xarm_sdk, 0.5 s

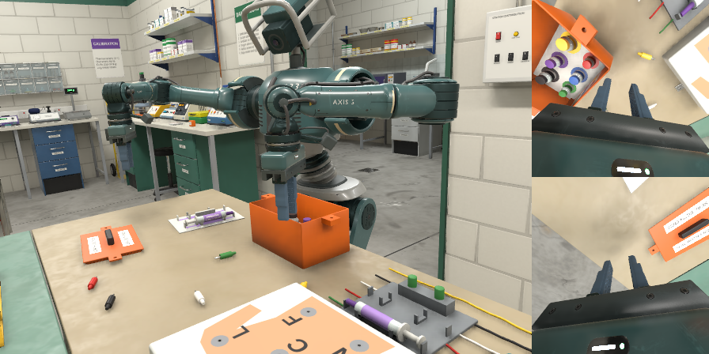R 479 -283 167, -1 0 -100, 65 76 -1, 30. L 444 333 134, 0 0 -100, 93 38 0, 33. Base. Camera 971 850 383, -66 -71 -24, -72 69 -7
right.set_servo_cartesian([478.6, -283.3, 167.4, -179.7, -0.1, 139.5])
right.set_gripper_position(229)
left.set_servo_cartesian([444.5, 333.1, 134.3, 179.9, -0.1, 112.2])
left.set_gripper_position(255)
base.move(0.0, 0.0, 0.0)

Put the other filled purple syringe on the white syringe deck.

right.set_servo_cartesian([478.6, -283.0, 167.3, -179.6, -0.1, 139.5])
left.set_servo_cartesian([471.0, 455.4, 131.9, 179.9, -0.1, 95.5])
